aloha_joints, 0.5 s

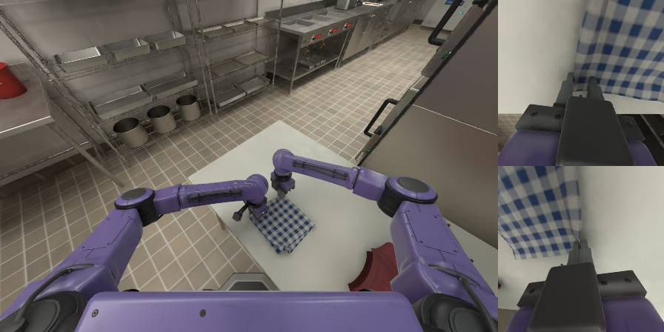R joints 73 34 86 89 -69 -103 -36, 481 -146 23, -14 -10 -99, 81 57 -17, 3. L joints 61 17 92 97 -84 -103 58, 392 -25 14, -4 -3 -100, -82 -57 4, 29. Torso joints 829. Base. Head 0 52. Camera 124 0 688, 62 0 -79, 0 -100 0
[1.058, 0.304, 1.603, 1.702, -1.468, -1.803, 1.004, 0.31, 1.270, 0.592, 1.493, 1.558, -1.197, -1.791, -0.627, 0.03, 0.829, 0.000, 0.000, 0.000, 0.000, 0.906]

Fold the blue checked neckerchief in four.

[1.056, 0.303, 1.598, 1.695, -1.479, -1.799, 1.000, 0.23, 1.270, 0.589, 1.493, 1.553, -1.197, -1.791, -0.629, 0.04, 0.828, 0.000, 0.000, 0.000, 0.001, 0.906]
